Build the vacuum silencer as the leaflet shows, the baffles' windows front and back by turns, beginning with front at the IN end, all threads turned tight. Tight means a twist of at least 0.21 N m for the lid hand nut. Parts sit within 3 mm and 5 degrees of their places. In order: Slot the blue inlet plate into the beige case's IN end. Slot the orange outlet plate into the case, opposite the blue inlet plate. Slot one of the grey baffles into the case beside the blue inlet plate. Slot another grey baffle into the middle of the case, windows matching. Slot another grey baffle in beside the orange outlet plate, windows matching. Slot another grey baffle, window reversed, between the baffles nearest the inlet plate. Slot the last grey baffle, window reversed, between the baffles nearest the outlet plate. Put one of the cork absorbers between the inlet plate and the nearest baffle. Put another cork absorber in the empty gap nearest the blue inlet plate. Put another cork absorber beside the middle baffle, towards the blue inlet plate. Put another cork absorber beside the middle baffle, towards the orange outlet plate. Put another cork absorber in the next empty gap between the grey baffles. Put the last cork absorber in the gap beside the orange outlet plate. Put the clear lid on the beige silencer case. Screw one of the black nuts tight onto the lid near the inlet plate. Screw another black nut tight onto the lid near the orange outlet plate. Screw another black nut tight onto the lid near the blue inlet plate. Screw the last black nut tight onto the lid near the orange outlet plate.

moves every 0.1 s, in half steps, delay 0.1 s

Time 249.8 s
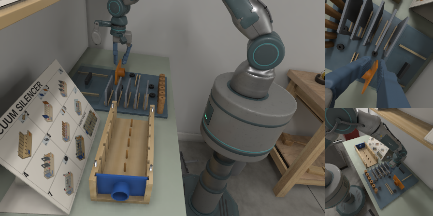C536 R463618495500600499401500486020e534493468

R480512584502524500500
R487530553504514500500
R493542528504508502500
R498536506
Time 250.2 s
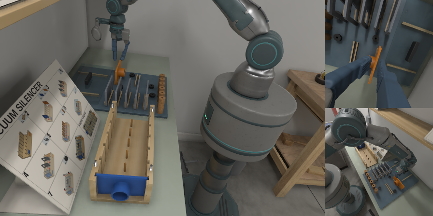C536 R459622511500600500400500501020e530502478

R500518500
R502506498
R502500498500500500500
hold
